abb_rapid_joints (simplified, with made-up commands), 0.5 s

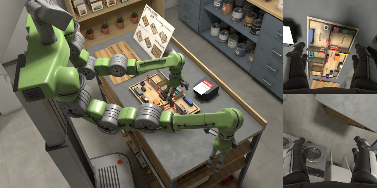R joints 26 53 40 15 129 137 62, 624 -465 298, 0 0 -100, 76 64 0, 126, tips 18 -74 147, 18 74 147, -18 74 147, -18 -74 147. L joints -17 16 66 19 44 -126 91, 586 40 177, 0 0 -100, -87 -49 0, 126, tips 18 75 147, 18 -74 147, -18 -74 147, -18 74 147. Torso joints 789. Base. Camera 258 -995 1353, 8 68 -73, 97 -22 -10
T_ROB_R: MoveAbsJ [26.3,52.8,39.7,14.8,128.7,136.6,62.1], v10, fine, tool0;
T_ROB_R: g_MoveTo 126.1;
T_ROB_R: Set_thumb [18.4,-73.8,146.7];
T_ROB_R: Set_index [18.4,73.7,146.7];
T_ROB_R: Set_middle [-18.4,73.7,146.7];
T_ROB_R: Set_ring [-18.4,-73.7,146.7];
T_ROB_L: MoveAbsJ [-17.2,16.3,65.8,19.1,44.3,-125.8,90.7], v10, fine, tool0;
T_ROB_L: g_MoveTo 126.1;
T_ROB_L: Set_thumb [18.3,74.6,146.5];
T_ROB_L: Set_index [18.4,-74.2,146.9];
T_ROB_L: Set_middle [-18.4,-73.8,146.9];
T_ROB_L: Set_ring [-18.4,74.4,146.6];
Set_torso [788.7];
Set_base [0.0,0.0,0.0];

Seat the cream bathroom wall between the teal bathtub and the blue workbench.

T_ROB_L: MoveAbsJ [-18.5,17.2,65.8,19.3,45.7,-127.9,83.2], v30, fine, tool0;
T_ROB_L: Set_thumb [18.3,74.1,146.4];
T_ROB_L: Set_index [18.4,-74.0,147.0];
T_ROB_L: Set_middle [-18.4,-73.7,147.0];
T_ROB_L: Set_ring [-18.4,74.2,146.8];
